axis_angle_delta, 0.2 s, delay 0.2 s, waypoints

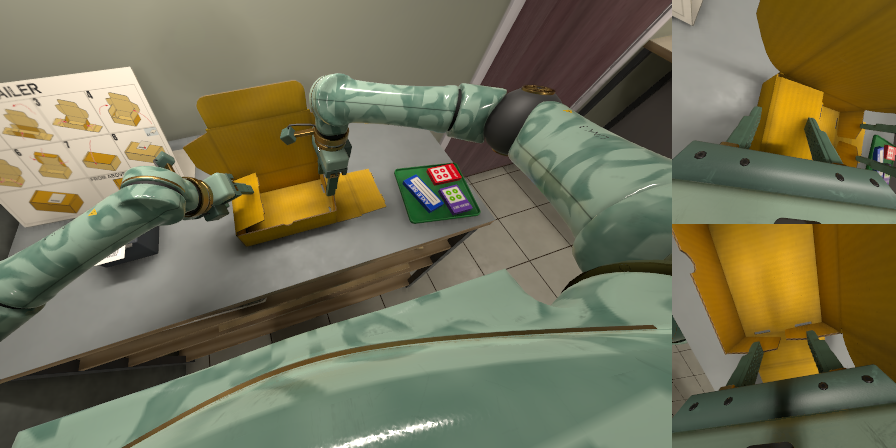R 501 -106 80, -1 11 -99, 100 2 -1, 62. L 508 112 90, 49 -32 -81, 1 -93 37, 61. Base. Camera 138 -19 546, 45 -14 -88, -30 -96 0

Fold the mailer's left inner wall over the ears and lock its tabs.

right position: 0.0 0.0 -0.6; rotation: -0.01 1.00 0.00 0.3; gripper: 6.2
left position: 0.1 -0.8 -2.0; rotation: 1.00 -0.05 -0.01 3.9; gripper: 6.2
base: 0.0 0.0 0.0
